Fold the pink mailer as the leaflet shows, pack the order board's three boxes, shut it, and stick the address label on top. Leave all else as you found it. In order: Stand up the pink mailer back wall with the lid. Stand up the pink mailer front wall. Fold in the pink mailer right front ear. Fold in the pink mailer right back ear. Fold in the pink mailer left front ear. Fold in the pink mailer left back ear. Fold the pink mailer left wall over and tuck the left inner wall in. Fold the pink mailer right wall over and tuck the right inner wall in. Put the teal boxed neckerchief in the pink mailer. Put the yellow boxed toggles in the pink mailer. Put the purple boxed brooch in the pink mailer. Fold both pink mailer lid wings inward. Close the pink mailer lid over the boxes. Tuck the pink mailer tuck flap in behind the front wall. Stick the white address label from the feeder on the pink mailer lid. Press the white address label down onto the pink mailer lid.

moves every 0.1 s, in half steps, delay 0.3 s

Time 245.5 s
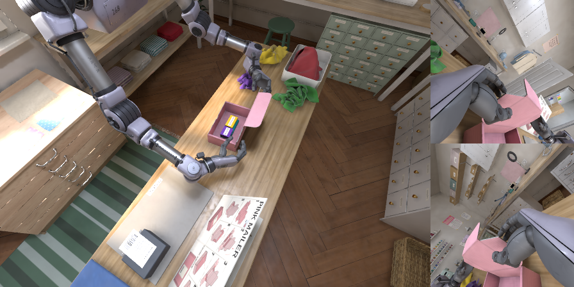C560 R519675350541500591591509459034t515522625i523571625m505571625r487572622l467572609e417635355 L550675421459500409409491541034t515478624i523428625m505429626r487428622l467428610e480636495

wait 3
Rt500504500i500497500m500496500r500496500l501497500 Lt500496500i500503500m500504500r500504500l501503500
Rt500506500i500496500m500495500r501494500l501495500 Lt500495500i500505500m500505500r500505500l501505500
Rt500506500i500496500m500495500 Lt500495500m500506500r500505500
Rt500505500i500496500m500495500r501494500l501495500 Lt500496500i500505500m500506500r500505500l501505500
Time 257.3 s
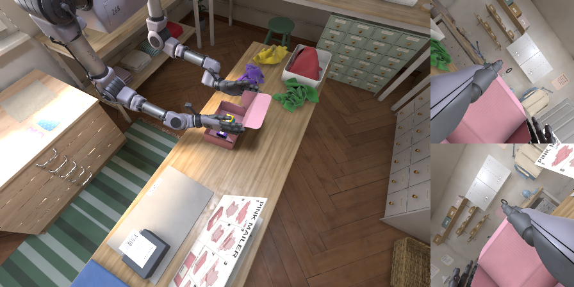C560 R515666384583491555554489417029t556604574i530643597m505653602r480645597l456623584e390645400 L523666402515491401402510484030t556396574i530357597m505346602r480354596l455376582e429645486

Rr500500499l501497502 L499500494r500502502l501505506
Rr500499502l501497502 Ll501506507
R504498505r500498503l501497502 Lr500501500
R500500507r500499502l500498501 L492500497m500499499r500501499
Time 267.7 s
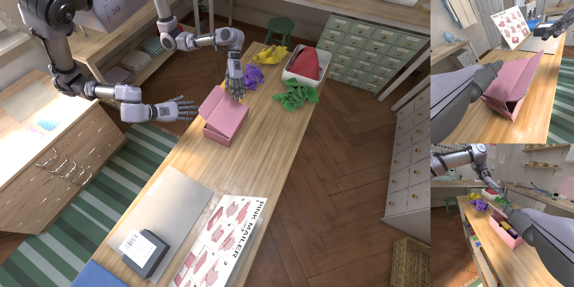C560 R450673391505586550598486514028t555604574i530640601m505654602r480644598l456622585e353636399 L510678432466594490464497593030t556396574i530357597m505346602r480356598l456378585e444646483

hold
hold
R500500500
hold
R501500498
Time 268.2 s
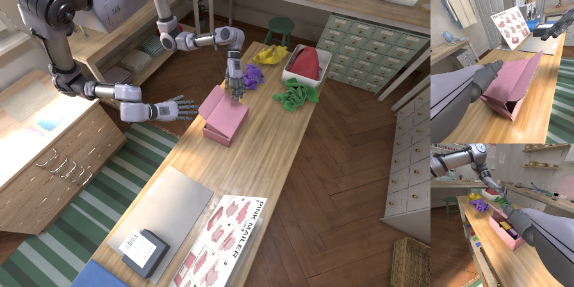C560 R450673391505586551598486514028t555604574i530640601m505654602r480645597l456622585e353636399 L510679432466593490464497593030t556396574i530357597m505346602r480356598l456378585e444646483

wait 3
Lt512509505i499506506m500503502r500500501
Lt523534521i498516515m500515512r501506507l500502502
Lt513564539i497529523m500531519r502519516l501504504
Lt477586545i497530520m500531516r502523517l502511511
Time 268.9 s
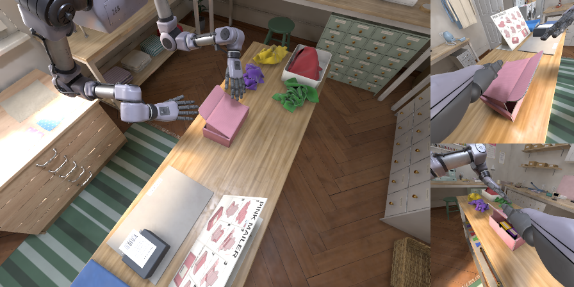C560 R451673391505586551598486514028t555604574i530640601m505654602r480645597l456622585e353636399 L510679433466593490464497593030t558397575i530358598m505347603r480355597l456378585e444646483

Lt443580531i498520512m500528510r503525514l504519516
Lt450555511i499511505m500519504r502520509l503512511
Lt465530498m500511502r501514505
Lt487513497l501503502
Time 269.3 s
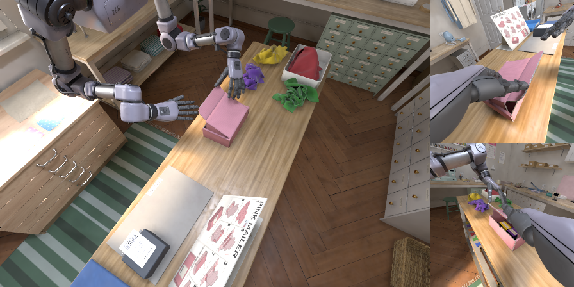C560 R451673391505586551598486514028t555604574i530640601m505654602r480645597l456622585e353636399 L510679432466593490464497593082t550483625i526390623m505383623r482380616l458389596e444646483

Lt494505498
hold
Rt512490506i500498502m500497503r500499501 Lt499500500
Rt523464522i498486513m500487511r501493507l500498502
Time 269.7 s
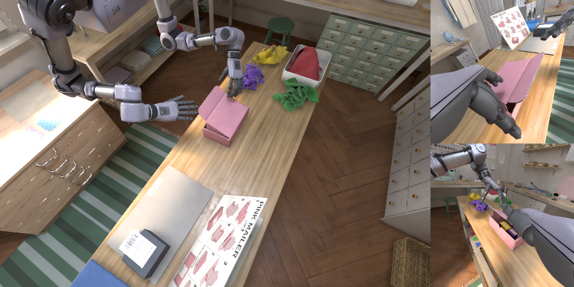C560 R451673391505586551598486514028t555604574i530640601m505654602r480645597l456622585e353636399 L510679432466593490464497593096t516512623i526394624m505394625r484393621l460396602e444646483

Rt512435540i497476519m500472519r502483514l502493508
Rt476414544i497476516m500465516r503475517l503486513
Rt445419529i498482510m500471512r503472516l503485513
Rt452447510i499489505m500483505l502490508
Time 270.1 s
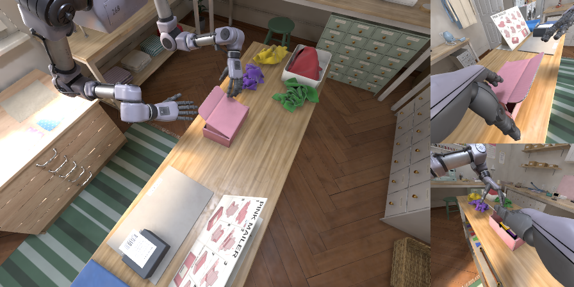C560 R451673391505586551598486514039t573584587i529630610m505645610r480641602l456621587e353636399 L510679432466593490464497593096t515512623i526394624m505394625r484393621l460398603e444646483

Rt469473498m500490502r501487505
Rt485489497l501497502
R508498499498500499500t492502500i500497501m500495500r500495501l501495503 L506498492500500497500t500498501i500502501m500503501r500503500l500502501
R540488489494496491500t496508501i500495501m500494500r501494500l501494504 L526492467489500487500t500495501i500505501m500506500r501506500l501504502
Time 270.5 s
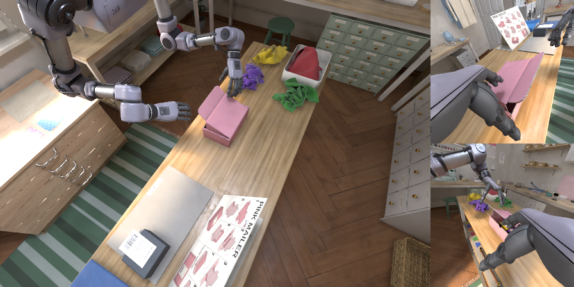C560 R451673391505586551598486514096t526495625i526607624m505610625r483611621l459606601e353636399 L510679432466593490464497593096t515513623i526394624m505394625r484393621l460398603e444646483

R571480480490494483500 L548486441479500477500r501506500
R588476478487492481500t500506500i499495500m500495500r500495500 L557482428476500472500t500493501i500505500m500504500r501506500
R588476478487492481500t500504500i500495500m500495500r500495500l501497501 L556482427477500471500i500505500m500505500r501506500
R588476478487492481500t500504500i500495500m500495500r500495500l501496502 L556484427477500471500i500505500m500505500r501506500l500501501
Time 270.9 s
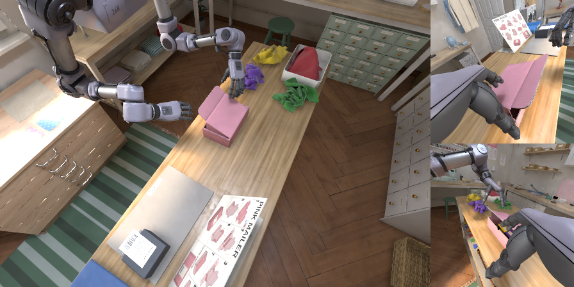C560 R456671390508587548597482516092t515495625i526601625m505603625r484602622l461601604e357638399 L514678428471595485464504593096t515510624i526398625m505398625r484398621l461400604e445645482

R587476477487492481500t500504500i500495500m500495500r500495500l501495502 L556486427475500470500i500505500m500505500r501506500l501503502
R587478479487492481500t500505500i500495500m500495500r500495500l501495502 L556484430476500472500i500505500m500505500r501506500l500499500
R585478478487494481500t500504500i500495500m500495500r500495500 L554486430476500472500i500505500m500505500r501506500l500501501
R588476478487494478500t500504500i500495500m500495500r500495500l501497501 L556486427475500470500t500499499i500505500m500505500r501506500l501503502
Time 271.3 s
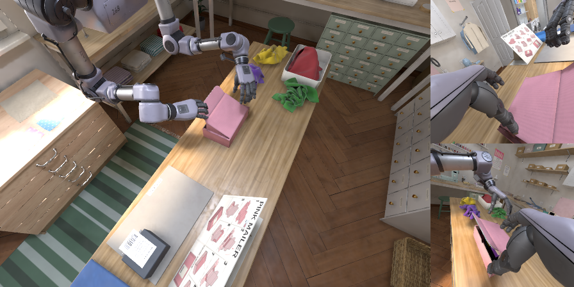C560 R476666384518590541592470524080t515501625i525595625m505597625r485596622l462594607e375644399 L527674411491594468468527591085t515504624i525405625m505404625r485405621l461402605e449644474

R584478477485492479500t500504500i500495500m500495500r500495500l501496501 L550488435477498473500t500497500i500505500m500505500r501506500
R585478478487492481500t500504500i500495500m500495500r500495500l501495500 L531492461486498485500t500496500i500505500m500505500r501506500
R588478478487492481500t500504500i500495500m500495500r500495500l501495500 Lt499496500i500505500m500505500r500505500l501503501
R585478478487494481500t500504500i500495500m500495500r500495500l501496500 L500500500498500499500t499496500i500505500m500505500r500505500l501505502
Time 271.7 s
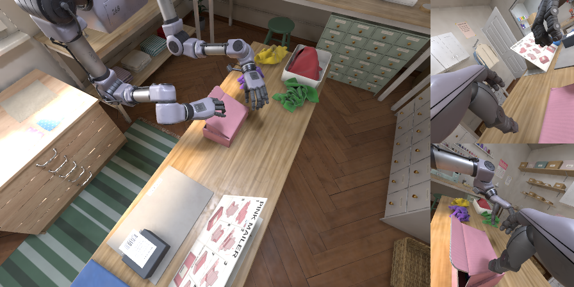C560 R495662379530590533585460533069t515506625i524589625m505590625r485590621l463589609e393646396 L539671395510587452476549584077t515502625i524411625m505410625r486413621l462405607e455641468

R576480481489494482500t500504500i500495500m500495500r500495500l501495500 Lt500496500i500505500m500505500r500505500l501506501
R545488489494496488500t500504500i500495500m500495500r500495500l501495500 Lt500496500i500505500m500505500r500505500l501504500
R514496495t500504500i500495500m500495500r500495500l501496500 Lt500496500i500505500m500505500r500505500l501504500
Rt500504500i500495500m500495500r500495500l501496500 Lt500496500i500505500m500505500r500504500l501504500
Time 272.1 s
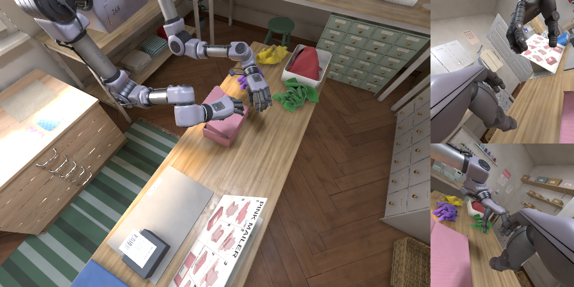C560 R514657374540588527577452542058t515511625i524583625m505584625r486584621l465582609e409644391 L542670392514585449478553582066t515497625i524417625m505416625r486420621l463412609e458640466

Rt500504500i500495500m500495500r500495500l501495500 Lt500496500i500505500m500505500r500505500l501505500
Rt500504500i500495500m500495500r500495500 Lt500496500i500505500m500505500r500504500
Rt500504500i500495500m500495500r500495500l501496500 Lt500496500i500505500m500505500r500504500l501504500 B499501499
Rt500504500i500495500m500495500r500495500l501495500 Lt500495500i500505500m500505500r500504500l501504500 B498506495
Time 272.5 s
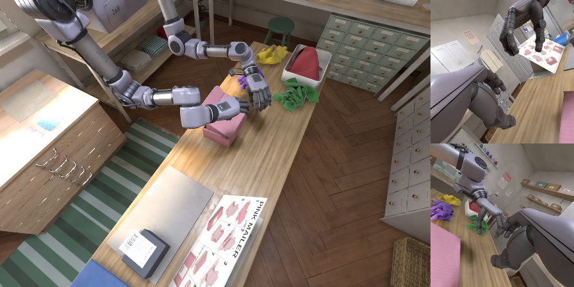C560 R518656373543587526575450544047t515515625i523576625m505578625r486578621l466576609e413643389 L542670392514585449477553582055t515493625i523423625m505422625r487425621l465418610e458640466

Rt500504500i500495500m500495500r500495500 Lt500495500i500505500m500505500r500504500l501504500 B496514486
Rt500505500i500495500m500495500r500495500l501495500 Lt500494500i500505500m500505500r500504500l501504500 B494524475
Rt500505500i500495500m500495500r500495500l501495500 Lt500494500i500505500m500505500r500504500l501504500 B492534466
Rt500505500i500495500m500495500r500495500l501495500 Lt500494500i500505500m500505500r500504500l501504500 B490542458
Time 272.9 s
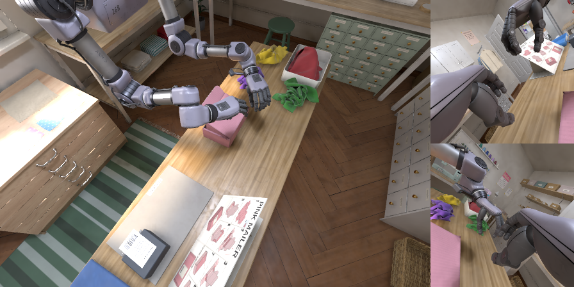C560 R517656373543587525575450543036t515520625i523570625m505572625r487571621l467570609e413643390 L542670392513585448478553582044t515488625i523430625m505429625r487431621l466424610e458640467

Rt500505500i500495500m500495500r500495500l501495500 Lt500494500i500505500m500505500r500504500l501504500 B488549450
Rt500505500i499495500m500495500r500495500l501495500 Lt500494500i500505500m500505500r500504500l501505500 B486557443
Rt500505500i499495500m500495500r500495500l501495500 Lt500494500i500505500m500505500r500504500l501505500 B486561440
Rt500505500i499494500m500495500r500495500l501494500 Lt500494500i500505500m500505500r500504500l501505500 B486564436
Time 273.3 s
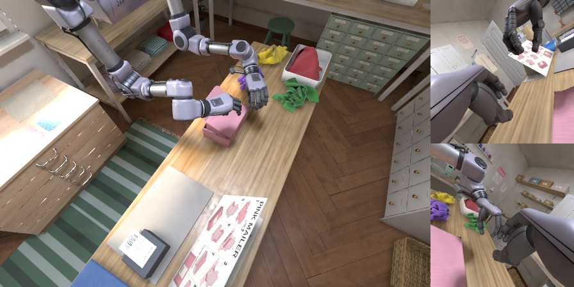C560 R512656377546586520579450534024t515526625i522564625m505565625r488565622l468565609e410643403 L539670393508585447487553584030t515481625i522436625m505435625r488436621l467429610e462640475

Rt500505500i499494500m500495500r500495500l501494500 Lt500494500i499505500m500505500r500504500l501506500 B486567432
Rt500505500i499494500m500495500r500495500l501494500 Lt500494500i499506500m500505500r500504500l501506500 B485568431
Rt500505500i499494500m500495500r500495500l501495500 Lt500494500i499506500m500505500r500504500l501506500 B485566434
Rt500506500m500495500r500495500 Lt500494500i500505500m500505500r500504500l501506500 B486563437
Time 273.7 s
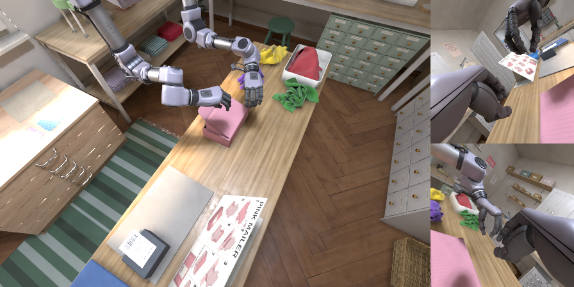C560 R504656385549586511584450519012t515532625i521557626m505559625r488559622l470558610e409644428 L533670396498585447503553585017t515474625i521442626m505441625r488441621l468435610e473640490

Rt500506500m500495500r500496500 Lt500494500m500505500r500504500l501506500 B487560439
R503500500t500506500 Lt500494500r500504500l501506500 B488554445
Rt500505498i500497498m500498499 Lt500494500l501505500 B488548451
Rt500508497i500495498m500498499 Lt500494500 B490540459
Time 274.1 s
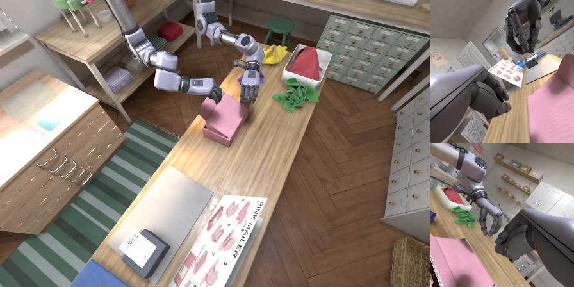C560 R498656396550586501586450502000t515538625i521551626m505553626r489553622l471552610e413644457 L529670400487585448520553582004t515466625i521448626m505447626r489446621l470442610e489640505

Lt500495498i500502499m500501499 B492533466
Rt501504499i500497499 Lt501492497i500505498m500502499 B494524476
Rt501504499 B496514486
Lt500496499i500503499m500501500
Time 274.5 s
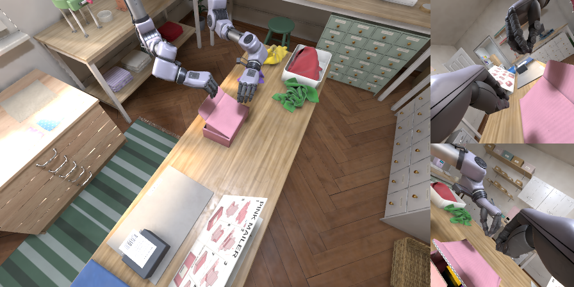C560 R495656404550586494586450488000t515541624i521551626m505550625r489551622l471552610e422643480 L526670404480585451532553578000t515460625i521449626m505450625r489449621l471448610e504640514

hold
hold
hold
hold
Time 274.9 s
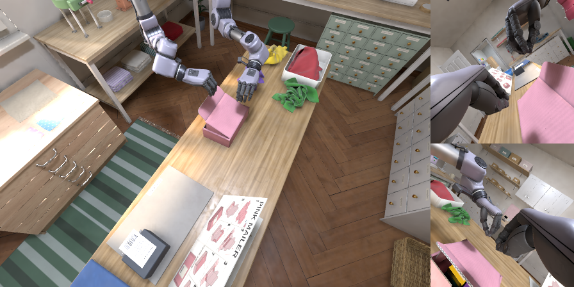C560 R494656405550587492585450486000t515541624i521551626m505550625r489551622l471552610e423643484 L525670404478585451534553577000t515459624i521449626m505450625r489449621l471448610e506640515

hold
hold
hold
R500504500 L500504500
R500516500e500516500 L500516500e500516500
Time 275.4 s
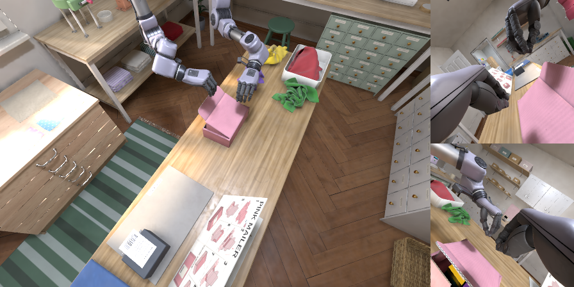C560 R494656405550587492585450486000t515541624i521551626m505550625r489551622l471552610e423643483 L525670404478585451534553577000t515459624i521449626m505450625r489449621l471448610e506640515

R500534500e500534500 L500534500e500534500
R499546502e500544500 L499546502e500544500
R500548500e499544502 L500548500e502544501
R500544500e500542500 L500544500e500542500
R500536500e501542498 L500534500e498542499
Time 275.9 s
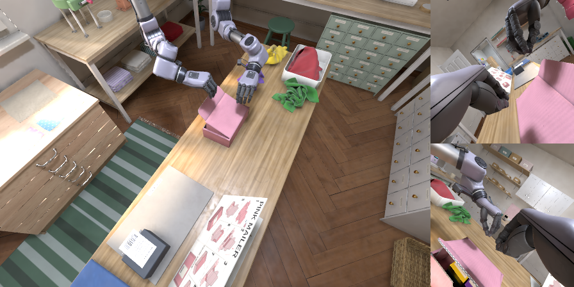C560 R494660405550587493585450486000t515541624i521551626m505550625r489551622l471552610e423647483 L525674404478585451534553577000t515459624i521449626m505450625r489449621l471448610e506644515

R500516500e501526498 L500516500e498526499
hold
hold
hold
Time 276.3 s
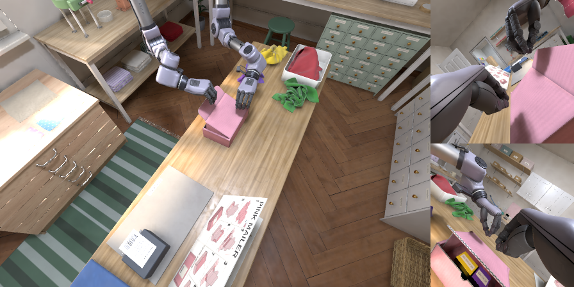C560 R494669405550587493585450486000t515541624i521551626m505550625r489551622l471552610e423656484 L525683404478585451534553577000t515459624i521449626m505450625r489449621l471448610e506653515

Ri500497499
hold
hold
hold
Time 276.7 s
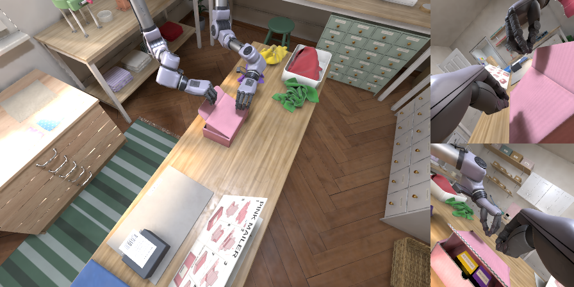C560 R494670405550586492585450486000t515541624i521551626m505550625r489551622l471552610e423657483 L525684404478585451534553577000t515459624i521449626m505450625r489449621l471448610e506654515

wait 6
R503500500500502500500t500503499i500498499m500499500l500501500 L514514463500506500500
R508500499500506497500t500496500i500505501m500507501r499507501l499507501 L530526428500510500500
R514496495500506497500t500481501i502519501m500521501r498518501l496520501 L539526412500512500500
R510498497498506499500t500475501i503529501m500527502r498528500l495524500 L535532419500512500500
R507500498498504499500t500476500i502520500m500524500r498520499 L517548453
R507500500500504497500i501513498m500512498l498510499 L502566487
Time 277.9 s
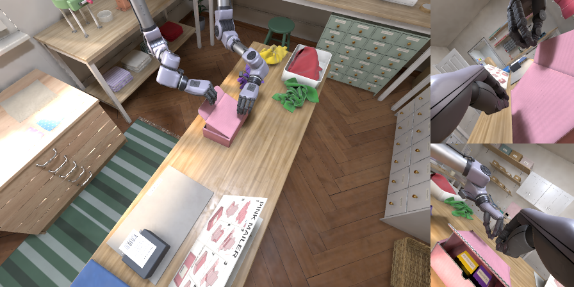C560 R495670405550586491585449485000t515541624i521553626m505551625r489553622l471554610e424657484 L528687397476585452537553576000t515459624i521449626m505450625r489449621l471448610e513651508

R506500502501504498500m500506498r499506500l499507499 L492578504
R507498500501506498500 L491556506
R504502498500506497500r500503500 L491530506
R482532511499504494500 L491514506
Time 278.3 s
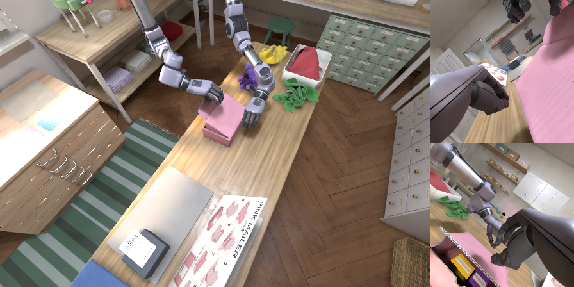C560 R497669404551585489583448482050t515514625i523578626m505580626r486578622l466578610e426657486 L532697386474585454541553574000t515459624i521449626m505450625r489449621l471448610e526639492

R458566524498500493500
R455584524498500493500 L497502500
R467584518499500494500
R479572512499500494500
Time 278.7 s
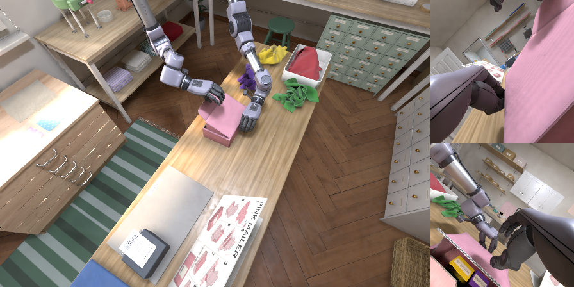C560 R497671405553584487581446479055t515512625i524581625m505582625r486582622l465582609e425658489 L530706387474585453541553574000t515459624i521449626m505450625r489449621l471448610e528635489

R484560508498500496500t500498499
R493548502499500494500
R504542498499500492500t500496500
R512532494497500490500
